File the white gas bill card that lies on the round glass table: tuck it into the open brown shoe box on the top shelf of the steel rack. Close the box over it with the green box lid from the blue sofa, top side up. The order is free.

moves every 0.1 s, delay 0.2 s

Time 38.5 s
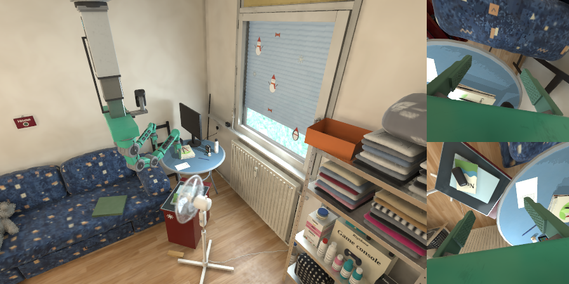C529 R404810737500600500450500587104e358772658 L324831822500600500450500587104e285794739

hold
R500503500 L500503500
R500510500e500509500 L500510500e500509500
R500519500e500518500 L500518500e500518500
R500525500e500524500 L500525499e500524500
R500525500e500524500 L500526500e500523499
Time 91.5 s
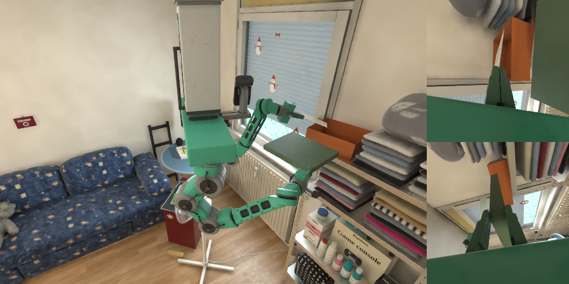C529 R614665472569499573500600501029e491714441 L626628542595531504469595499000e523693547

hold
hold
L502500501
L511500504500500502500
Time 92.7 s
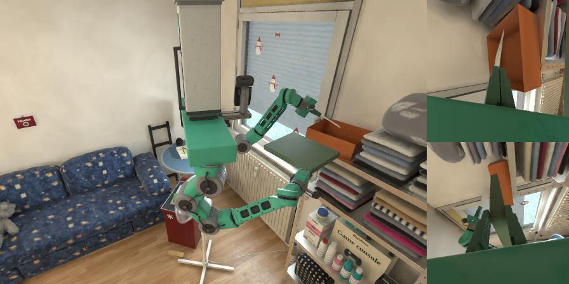C529 R614665472569499573500600501029e491714441 L656629551584553505447585497000e542667552

L542505514500500509500
L536515512500500508500
L528526509500499505500
L521538506499499503500
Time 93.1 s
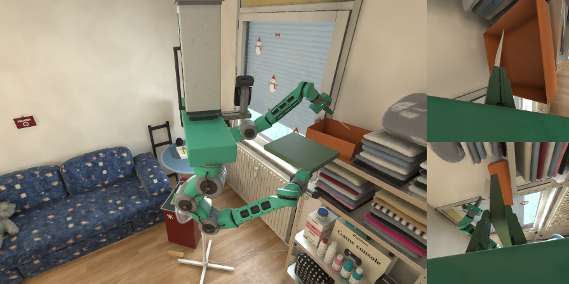C529 R614665472569499573500600501029e491714441 L674631557576565505435576497000e549646555

L514544502
L509541501
L505538500
L503530500
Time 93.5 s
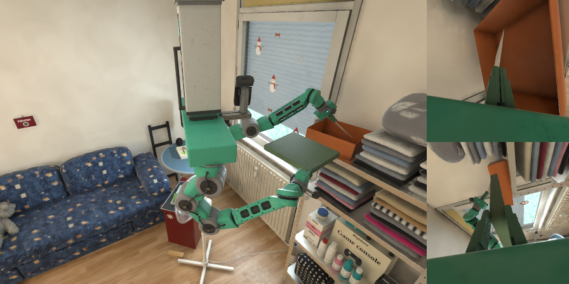C529 R614665472569499573500600501029e491714441 L680647558574567505433574495000e550651556

L502519500
L501509500
L500504500
hold
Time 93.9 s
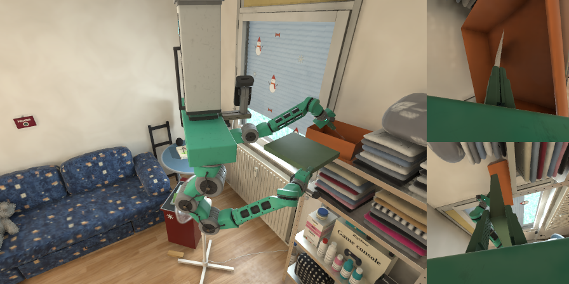C529 R614665472569499573500600501029e491714441 L681656558574567505433574495000e550657556

hold
L500500500500500500519
hold
hold
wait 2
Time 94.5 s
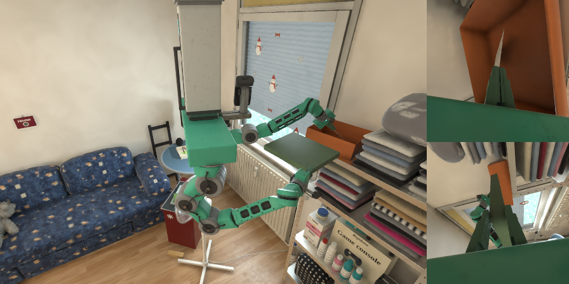C529 R614665472569499573500600501029e491714441 L681657558574567505433574495000e550658556

hold
hold
hold
hold
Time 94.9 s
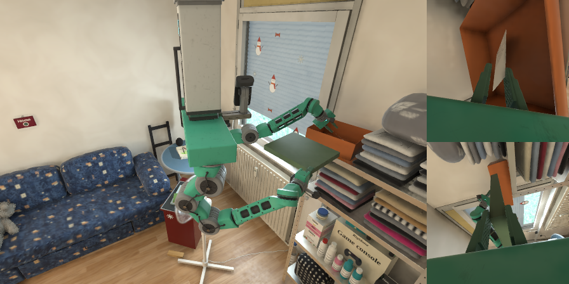C529 R614665472569499573500600501029e491714441 L681657558574567505433574495025e550658556

L496496500
L491491499
L484483498
L479476498
L477467498
L479462498
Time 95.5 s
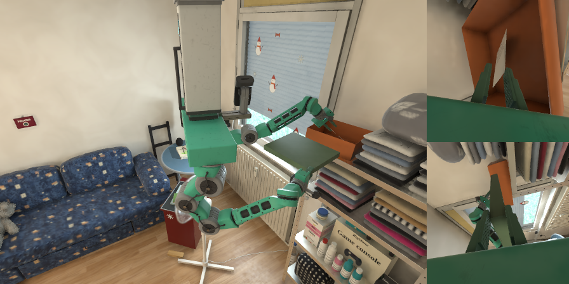C529 R614665472569499573500600501029e491714441 L677653558574567505433574495025e549659556

L483464498
L487473499
L493486499
hold
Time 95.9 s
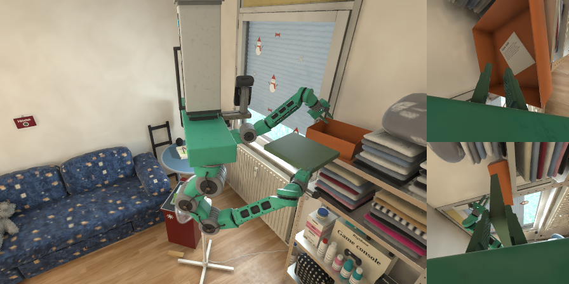C529 R614665472569499573500600501029e491714441 L669639558574567505434575495025e547655556

hold
hold
L492499505501500498500
L482498510501499495500
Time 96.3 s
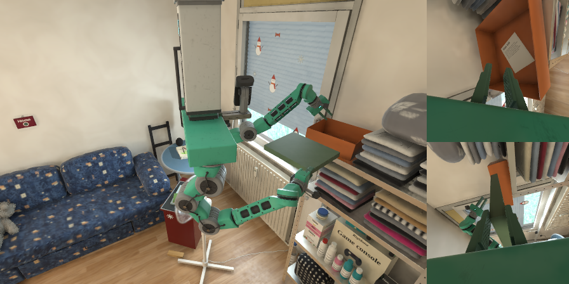C529 R614665472569499573500600501029e491714441 L667635557574567505433574495025e547653556

L470497516501498491500
L463496520501498489500
L458496522502498488500
L457495523502497488500
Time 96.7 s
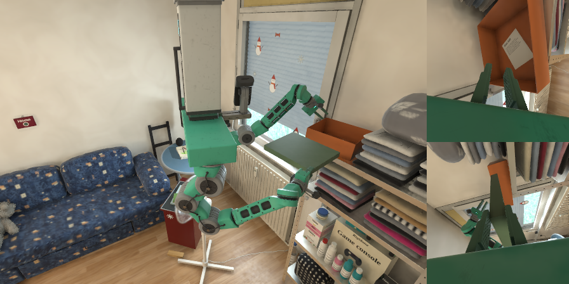C529 R614665472569499573500600501029e491714441 L658634562580560507440580495025e542667558

L457495523502497489500
R501498501 L457495523502497489500
R506491504 L457495522502497488500
R513482508500499500500 L456495523501497488500
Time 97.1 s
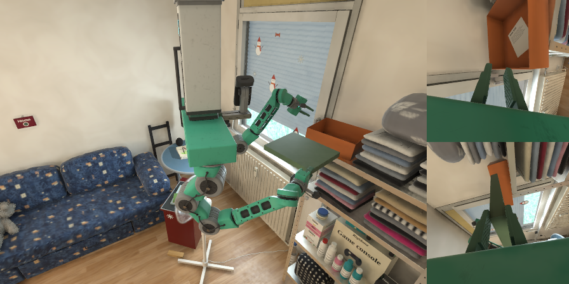C529 R614665472569499573500600501029e491714441 L643632571588547510453588495025e534680561

R523469513500498500500 L457494523501497488500
R529461517500497500500 L458494522502498488500
R533457519499497500500 L464496518502498490500
R534459520499497500500 L474497514501498493500
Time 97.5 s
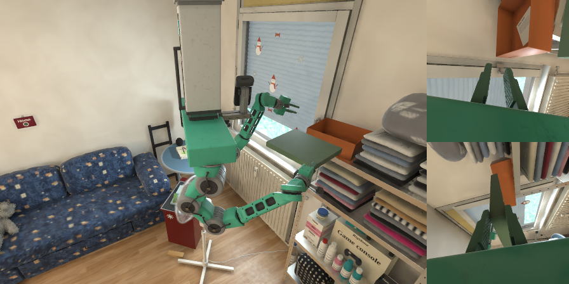C529 R619659475567500574500600500029e499712439 L626630580594531515469595495025e523694564

R536463522500498500500 L487498508
R539469526500498500500 L495499503
R541475528 L499500501500500500500
R541481529499499500500
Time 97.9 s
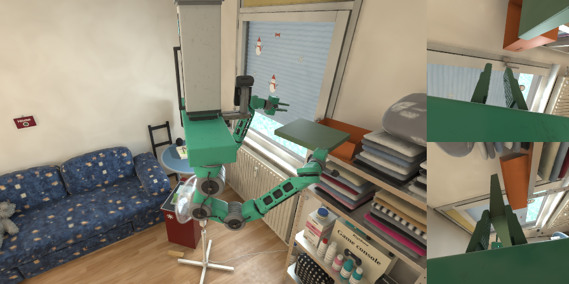C529 R633642483564501577500600499029e521703439 L615629586596521517479598496025e515701566

R541486530
R542490531
R542494531500500500500
R543497532
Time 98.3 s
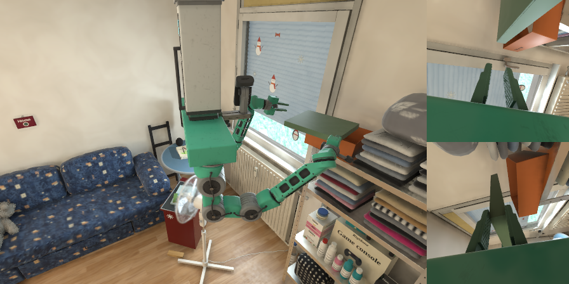C529 R650634495562502578500600497029e537692442 L614629586596521517480598496025e515701566

R542498532
R542499532499501501500
R541499531
R541499531
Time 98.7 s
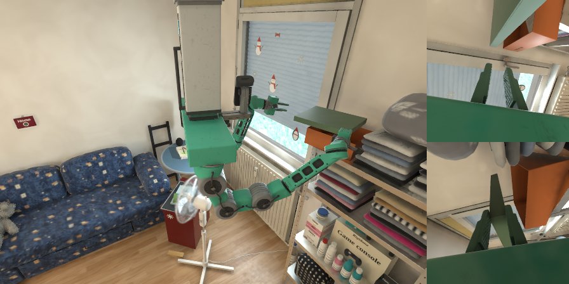C529 R669632509562503579499600497029e552679449 L614629586596521517480598496025e515701566

R534500525500500500500
R524500518
R513501509
hold
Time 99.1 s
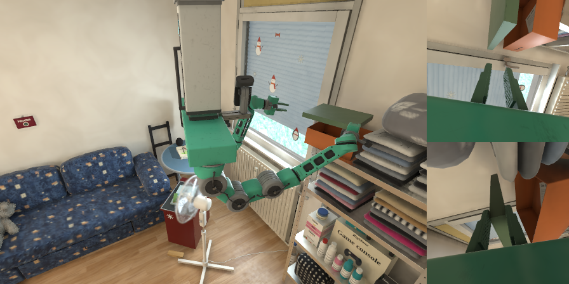C529 R684631520562505579499600495029e561666454 L614629586596521517480598496025e515701566

hold
hold
hold
hold
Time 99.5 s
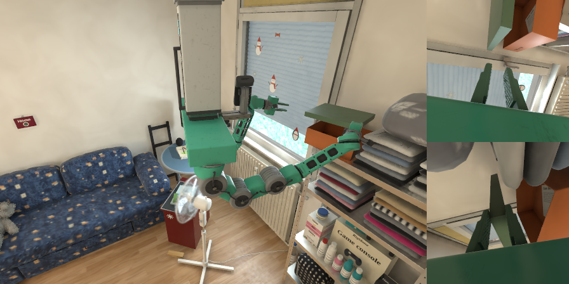C529 R686631521562505578499600495029e562666454 L614629586596521517479598496025e515701566

hold
R501500501
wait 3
R502506500
R505513499500500500500
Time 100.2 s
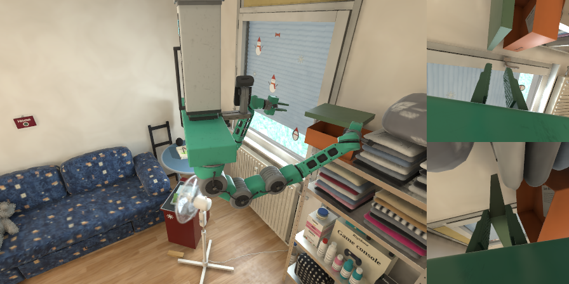C529 R687632522562505578499600495029e562665455 L614629586596521517479598496025e515701566

R508523499499501500500
R509526499
R509528499
R508525499499500500500
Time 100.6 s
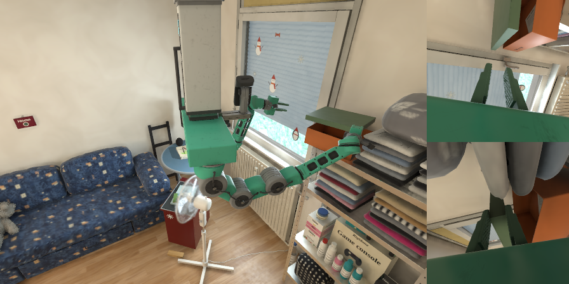C529 R689638521562506578499600494029e562667454 L614629586596521517479598496025e515701566

R504519500
R501513500499500500500
R500508498
R500502495
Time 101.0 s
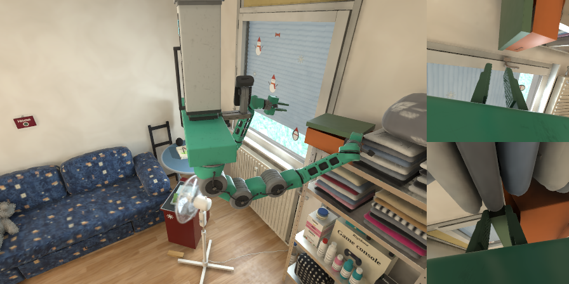C529 R691647521563507578499600492029e563669454 L614629586596521517479598496025e515701566

R500500493
R499500494
R500500497498500501500
R500500499496500501500
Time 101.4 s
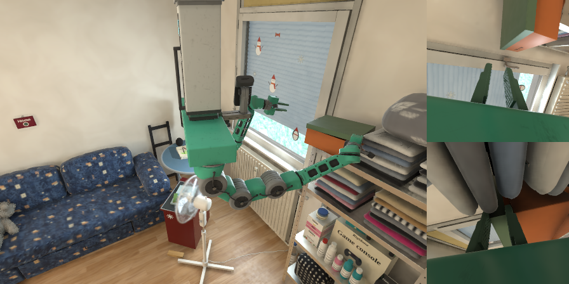C529 R691649519563507578498600492029e562671453 L614629586596521517479598496025e515701566

hold
hold
R500501499499500500500
hold
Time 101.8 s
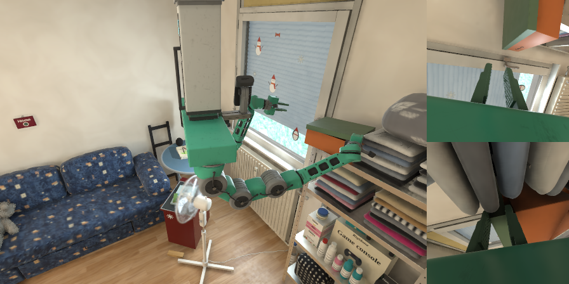C529 R691649519562511577498599488029e563670453 L614629586596521517479598496025e515701566

hold
hold
hold
R499497500500500500525
R499494500
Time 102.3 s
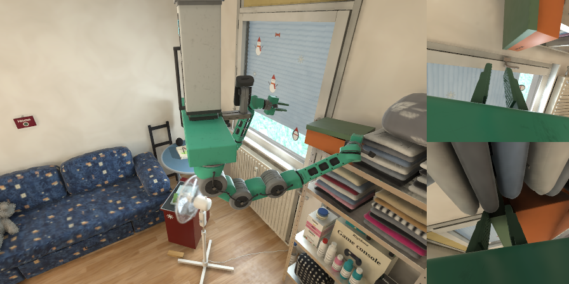C529 R691649519562511577498599488029e563670453 L614629586596521517479598496025e515701566

R498491499
R498491499499500501500
R499496500496501504500
R501500501493501508500
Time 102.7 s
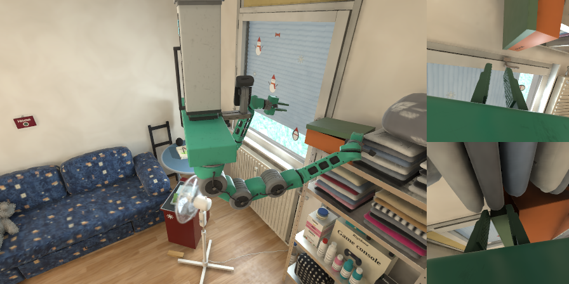C529 R691646518562511577498599488037e563669453 L614629586596521517479598496025e515701566

R502502502491500510500
R502503500490500511500
R500502500490501511500
R499502499490501510500e507475504
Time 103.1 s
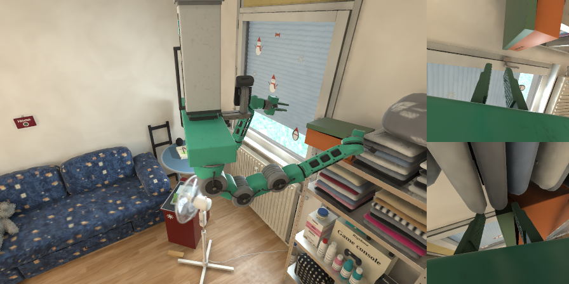C529 R691647519561526575487597478054e564662454 L614629586596521517480598496025e515701566

R498501498492501508500
R498500497494500506500
R498500498
R499499499499500501500
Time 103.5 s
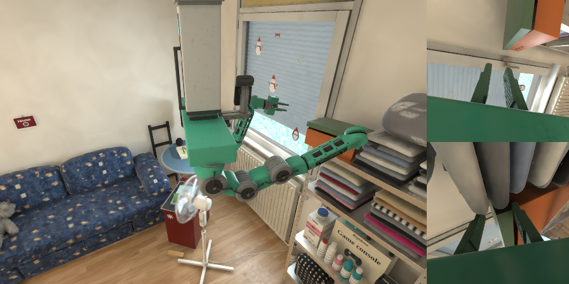C529 R691647518557542570474591467054e566652455 L614629586596521517480598496025e514701566

R500500499
hold
hold
hold
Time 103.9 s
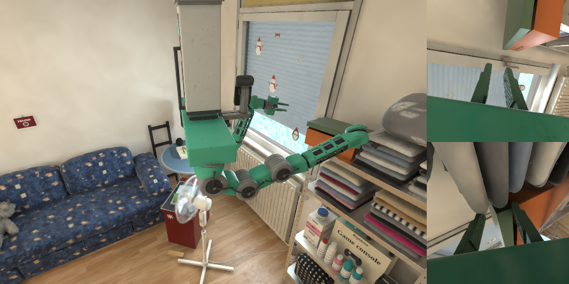C529 R690647518557544570472590466054e567649455 L614629586596521517479598496025e514701566

R499499499
R498499498
R498504498
R499511499
R500515500
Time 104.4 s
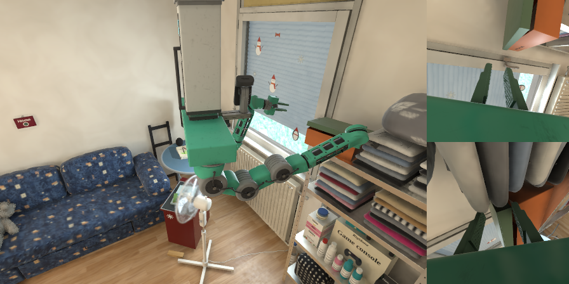C529 R690647517557544570472590466054e566650455 L614629586596521517479598496025e514701566

R500514500
R499515501
R498516501
R499514502
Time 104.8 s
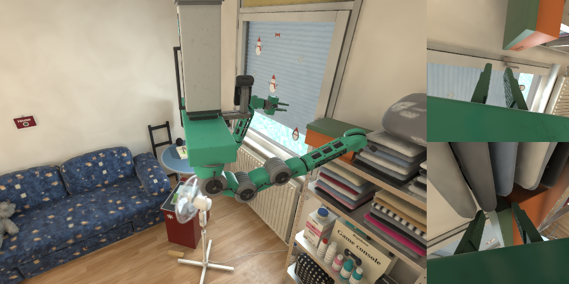C529 R690653517557544570472590466054e566655455 L614629586596521517479598496025e514701566

R499512500
R495509495
R490504488
R484498479e490522490 Le499500500
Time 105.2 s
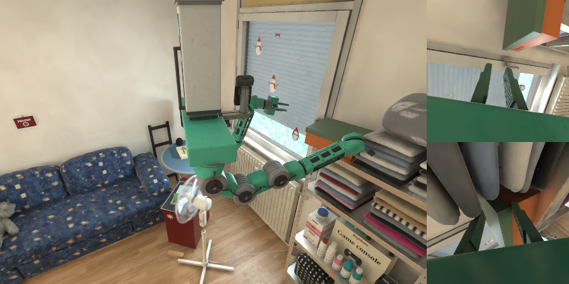C529 R689658517557544570472590466054e565658455 L614629586596521517479598496025e514701566

R479494472
R475493467
R475492467
R479494472
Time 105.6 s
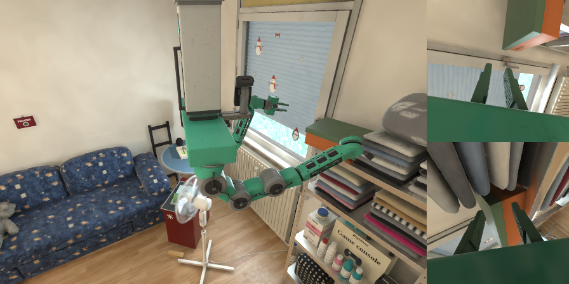C529 R682657508557544570472590466054e561666452 L614629586596521517479598496025e514701566

R485497481
R492498490e495501495
Re498498498
hold
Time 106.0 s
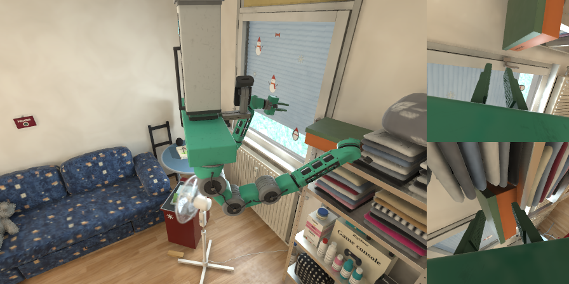C529 R674655498557544570472590466054e555673446 L614629586596521517479598496025e514701566

hold
hold
hold
hold
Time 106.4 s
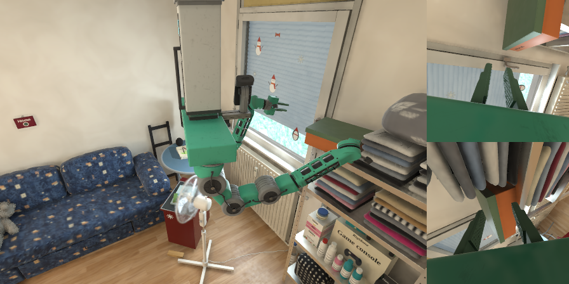C529 R673655498557544570472590466054e555672446 L614629586596521517479598496025e514701566

hold
hold
hold
hold
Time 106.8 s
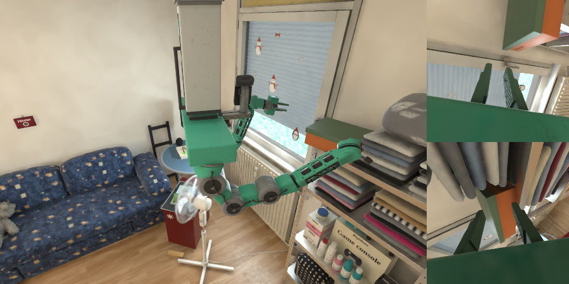C529 R673655498557544570472590466054e555672446 L614629586596521517479598496025e514701566

hold
hold
hold
hold
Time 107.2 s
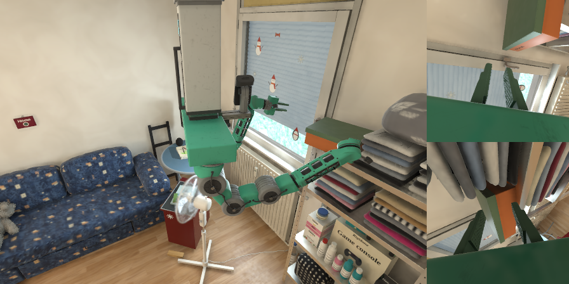C529 R673655498557544570472590466054e555672446 L614629586596521517479598496025e514701566

done
